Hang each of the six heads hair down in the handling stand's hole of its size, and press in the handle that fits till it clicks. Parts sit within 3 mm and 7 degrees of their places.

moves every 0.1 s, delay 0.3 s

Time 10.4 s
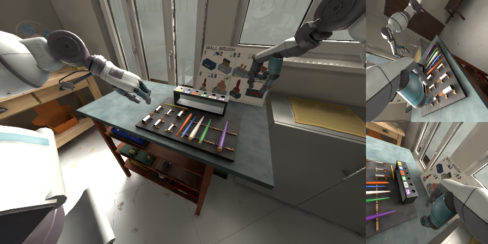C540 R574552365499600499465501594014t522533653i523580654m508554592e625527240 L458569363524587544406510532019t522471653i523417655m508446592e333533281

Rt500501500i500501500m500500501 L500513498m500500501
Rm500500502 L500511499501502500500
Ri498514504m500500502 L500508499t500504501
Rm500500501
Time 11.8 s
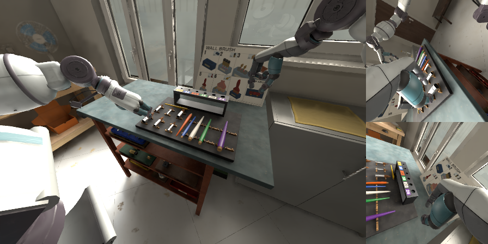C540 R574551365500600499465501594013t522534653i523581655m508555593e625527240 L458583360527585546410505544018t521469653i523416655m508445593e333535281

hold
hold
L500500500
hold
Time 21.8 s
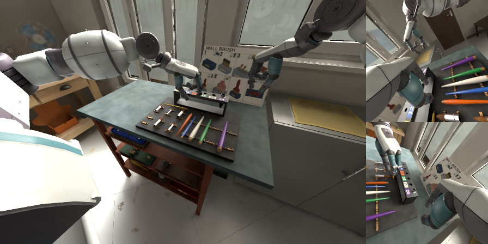C540 R574552365499600499465501594013t522534653i523581655m508555593e625527240 L509568374525596512403524510015t521467653i523417654m509445593e364533337

L481520490521513504500e482491478
L486521492517510503500
L491519495511506502500
L495515497505503501500
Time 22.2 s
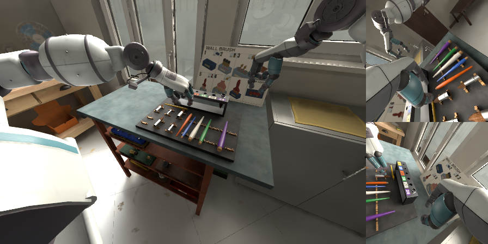C540 R574552365499600499465501594013t522534653i523581655m508555593e625527241 L500575370525589538407511535015t521467653i523417654m509445593e356529327

L498507499
hold
L500500500
hold
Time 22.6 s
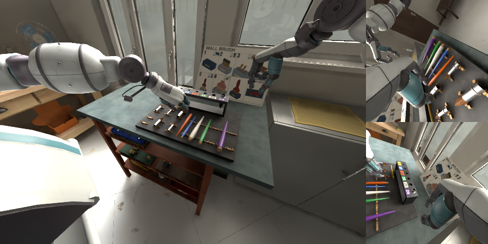C540 R574552365499600499465501594013t522534653i523581655m508555593e625527240 L497581369527585546409506541015t521467653i523417654m509445593e353528323

hold
L500506501
L499511501500500501500
L499513501
L500512500
L500511500
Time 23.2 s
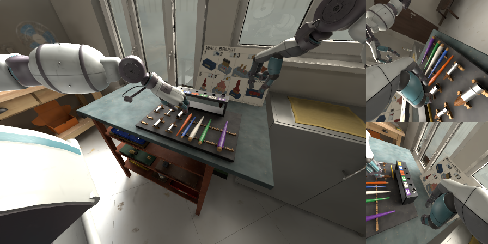C540 R574552365500600499465501594013t522534653i523581655m508555593e625527240 L497583369526585546409506541015t521467653i523417654m509445593e353528324

L500509500
L500505500
hold
hold
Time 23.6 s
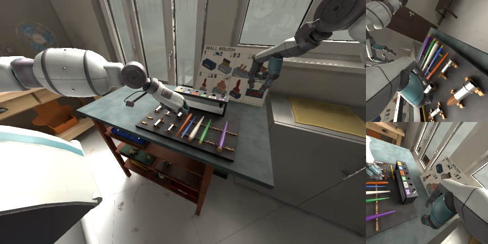C540 R574552365500600499465501594013t522534653i523581655m508555593e625527240 L497588369526585546409505541015t521467653i523417654m509445593e354528324

Lt500499500
Lt500496500i500503500
hold
Lt500496500i500503500
Lt500497500i500503500
Lt500497500i500503500
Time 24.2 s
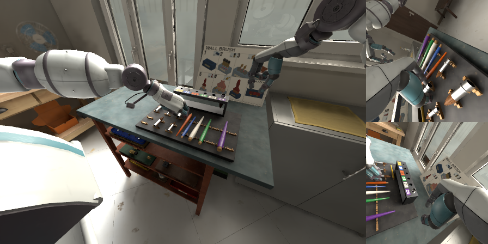C540 R574552365500600499465501594013t522534653i523581655m508555593e625527240 L497588369526585546409505541013t521465653i523418654m509445593e354528324

Lt500497500i500503500
Lt500497500i500504500
Lt500497500
Lt500497500i501504500
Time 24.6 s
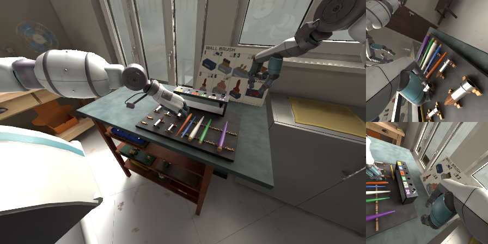C540 R574552365500600499465501594013t522534653i523581655m508555593e625527240 L497588369526585546409505541007t521461653i523422655m509445593e354528324

Lt500499499i500502499m500500499
Lt500497499i500504499m500501496
Lt500496499
Lt501494499i501505499m500500496
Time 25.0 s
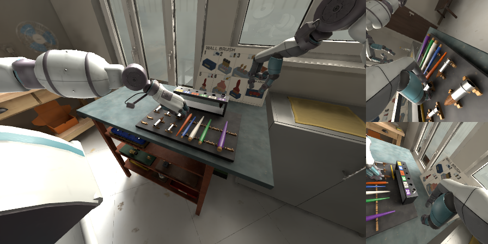C540 R574552365500600499465501594013t522534653i523581655m508555593e625527240 L497588369526585546409505541004t521459653i524424655m509445593e354528324

Lm500500496
Lm500500496
Lm500500496
L500498500t501494499m500500496
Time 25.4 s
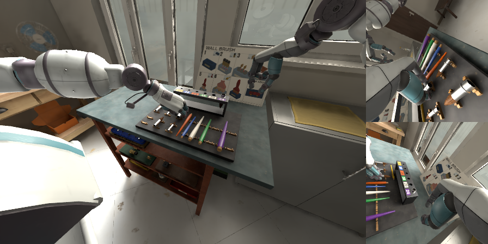C540 R574552365500600499465501594013t522534653i523581655m508555593e625527240 L497588369526585546409505541003t521459653i524425655m509446589e354528324

L500489500500499500500i501506499m500500496
L501479501497498499500i501506498m500500496
L504471503490494498500m500499497
L507467506482490497500
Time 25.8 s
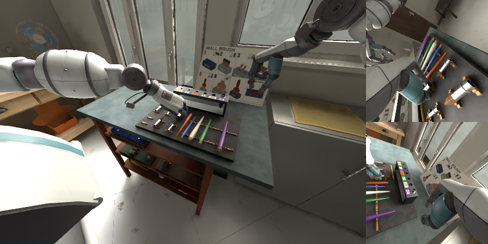C540 R574552365500600499465501594013t522534653i523581655m508555593e625527240 L497588369526585546409505541003t522458653i524425655m509446584e354528324

L510467509478487497500
L512470510476486497500t501493498m500499499
L514472511476486496500t501492498i501507499
L516474512476486496500i501507498
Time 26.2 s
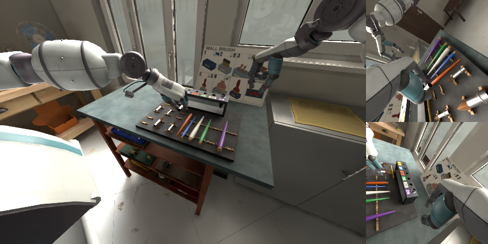C540 R574552366500600499465501594013t522534653i523581655m508555593e625527241 L499575370524591533405514529003t522458653i524425654m509445580e356529328

L518476513476486496500i501508498m500500499
L519478514476486496500
L520481515476486496500t501492497i501508497
L521483515476487496500
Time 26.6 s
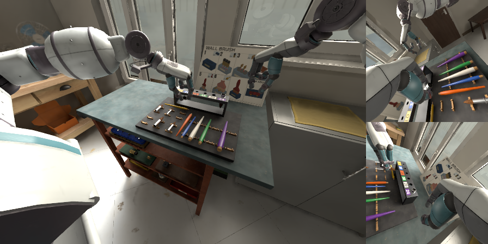C540 R574552365500600499465501594013t522534653i523581655m508555593e625527241 L505564374525597503403525502003t522458653i524425655m509444579e363532336

L523484515477486496500
L524486515477486496500
L524489514476486496500
L525492514476486496500
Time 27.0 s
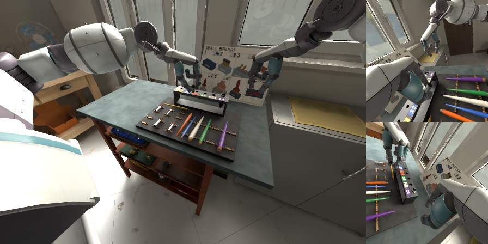C540 R574552365500600499465501594013t522534653i523581655m508555593e625527240 L514555379532591474407525473003t522458653i524425654m509444579e371536344

L526495514476486496500
L526499513477486496500
L525505511478487496500e512504509
L523511509481488497500
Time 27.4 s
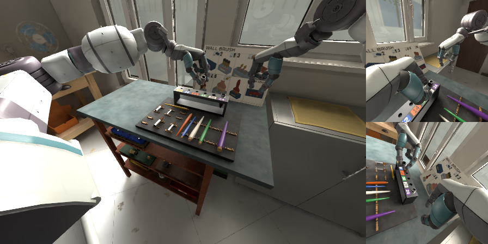C540 R574552365500600499465501594013t522534653i523581655m508555593e625527240 L525550384544576452416515447003t522458652i524425654m509444579e379540351

L517515505487491498500
L510517501493495498500
L505511499497498499500t501493499i500507499
Lt501496499i500504499
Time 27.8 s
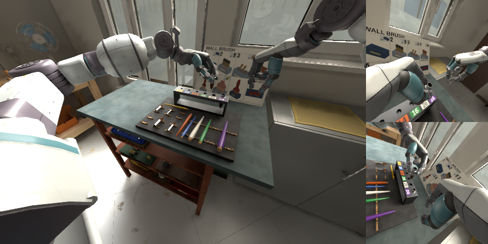C540 R574552365500600499465501594013t522534653i523581655m508555593e625527240 L536552388556557440428499431003t522458652i524425654m509444579e384542354

Lt501497500i500503500m500501502
Lm500501504
hold
Lm500500503
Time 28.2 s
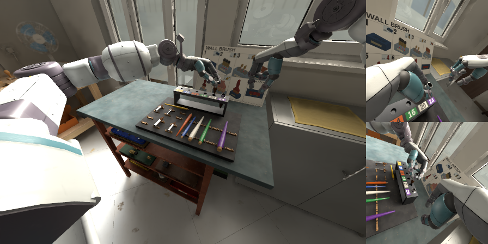C540 R574552365500600499465501594013t522534653i523581655m508555593e625527240 L538556388559553439430497429003t522458653i524425655m509444579e384542354

hold
hold
L499507500502500498500
L498515499504500497500
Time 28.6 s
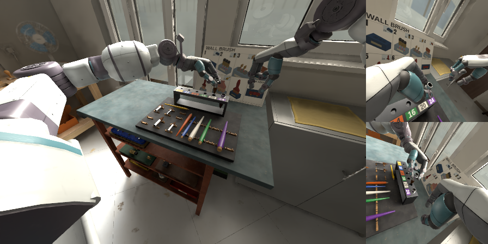C540 R574552365500600499465501594013t522534653i523581655m508555593e625527240 L538556388559554439430497429003t522459653i524424655m509445583e384542354

L498520499i501504499
L499519500
L500516500t500496499
L500512500
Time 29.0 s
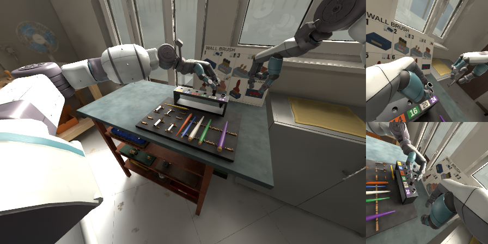C540 R574552365499600499465501594013t522534653i523581655m508555593e625527240 L538561388560554441430501429004t522459653i524425655m509445583e383543353

L500510500
L500508500t501495498i500505498m500500499
L500505500t501494498i501506498
L500502500
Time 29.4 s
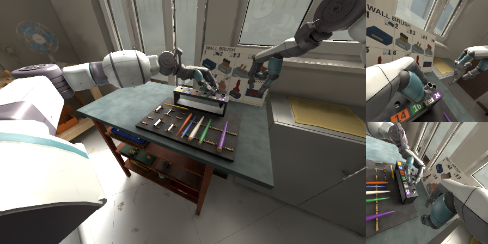C540 R574552365499600499465501594013t522534653i523581655m508555593e625527240 L538566388560554441430501429003t522459653i524425655m509445583e383544353

Lm500500499
hold
Lt500496499i500504499
Lt500499500i500501500
